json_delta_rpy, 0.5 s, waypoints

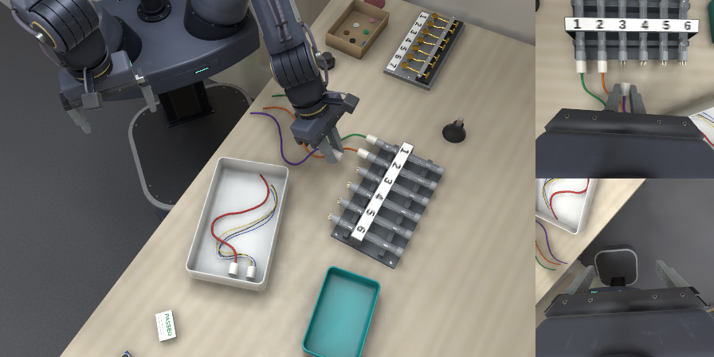R 427 -127 214, 0 0 -100, 0 -100 0, 110. L 560 242 55, 36 23 -90, 54 -84 0, 17. Camera 1018 -17 899, -47 12 -87, 35 94 -6

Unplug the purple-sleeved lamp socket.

{"right": {"rotation": {"roll": 0.0, "pitch": -0.1, "yaw": 0.0}}, "left": {"position": {"x": -38.4, "y": -65.4, "z": 190.9}, "rotation": {"roll": -0.1, "pitch": 0.3, "yaw": -32.6}, "grip": 0.00}}
